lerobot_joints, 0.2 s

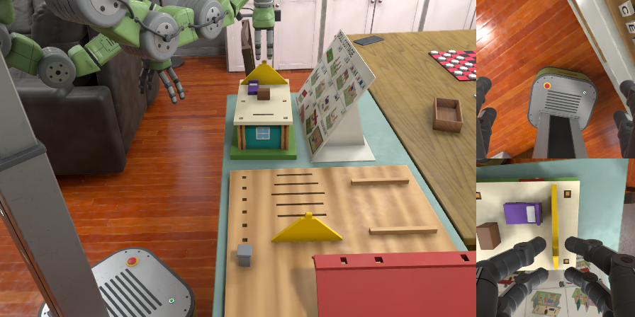R joints -10 49 28 33 128 138 96, 675 -89 233, 1 1 -100, 75 67 1, 18, tips 19 -17 147, 18 17 146, -18 17 146, -18 -16 146. L joints -13 -36 72 77 118 150 -129, 400 124 127, 0 0 -100, 17 -98 0, 126, tips 18 74 147, 18 -74 147, -18 -74 147, -18 74 147. Torso joints 703. Base. Camera -244 -920 679, 56 60 -57, 71 -70 -4
{"right_j1.pos": -10.3, "right_j2.pos": 48.5, "right_j3.pos": 27.5, "right_j4.pos": 32.6, "right_j5.pos": 127.9, "right_j6.pos": 137.7, "right_j7.pos": 96.3, "right_grip.pos": 14, "right_thumb_x.pos": 18.9, "right_thumb_y.pos": -16.7, "right_thumb_z.pos": 146.7, "right_index_x.pos": 18.4, "right_index_y.pos": 17.4, "right_index_z.pos": 146.2, "right_middle_x.pos": -18.4, "right_middle_y.pos": 17.1, "right_middle_z.pos": 146.3, "right_ring_x.pos": -18.4, "right_ring_y.pos": -16.5, "right_ring_z.pos": 146.2, "left_j1.pos": -12.9, "left_j2.pos": -35.5, "left_j3.pos": 72.5, "left_j4.pos": 76.8, "left_j5.pos": 118.1, "left_j6.pos": 150.3, "left_j7.pos": -129.2, "left_grip.pos": 100, "left_thumb_x.pos": 18.4, "left_thumb_y.pos": 74.0, "left_thumb_z.pos": 146.6, "left_index_x.pos": 18.4, "left_index_y.pos": -74.1, "left_index_z.pos": 146.5, "left_middle_x.pos": -18.4, "left_middle_y.pos": -74.1, "left_middle_z.pos": 146.5, "left_ring_x.pos": -18.4, "left_ring_y.pos": 74.1, "left_ring_z.pos": 146.5, "t1.pos": 703.5, "forward.pos": 0.0, "left.pos": 0.0, "turn_left.pos": 0.0}

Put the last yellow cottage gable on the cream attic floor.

{"right_j1.pos": -10.3, "right_j2.pos": 48.7, "right_j3.pos": 28.4, "right_j4.pos": 32.0, "right_j5.pos": 127.0, "right_j6.pos": 138.9, "right_j7.pos": 95.4, "right_grip.pos": 15, "right_thumb_x.pos": 19.0, "right_thumb_y.pos": -16.8, "right_thumb_z.pos": 146.7, "right_index_x.pos": 18.4, "right_index_y.pos": 17.6, "right_index_z.pos": 146.1, "right_middle_x.pos": -18.4, "right_middle_y.pos": 16.6, "right_middle_z.pos": 146.2, "right_ring_x.pos": -18.4, "right_ring_y.pos": -17.4, "right_ring_z.pos": 146.3, "left_j1.pos": -12.9, "left_j2.pos": -35.5, "left_j3.pos": 72.4, "left_j4.pos": 76.8, "left_j5.pos": 118.1, "left_j6.pos": 150.3, "left_j7.pos": -129.2, "left_grip.pos": 100, "left_thumb_x.pos": 18.4, "left_thumb_y.pos": 74.0, "left_thumb_z.pos": 146.6, "left_index_x.pos": 18.4, "left_index_y.pos": -74.1, "left_index_z.pos": 146.5, "left_middle_x.pos": -18.4, "left_middle_y.pos": -74.1, "left_middle_z.pos": 146.5, "left_ring_x.pos": -18.4, "left_ring_y.pos": 74.1, "left_ring_z.pos": 146.5, "t1.pos": 703.4, "forward.pos": 0.1, "left.pos": -0.1, "turn_left.pos": 0.0}
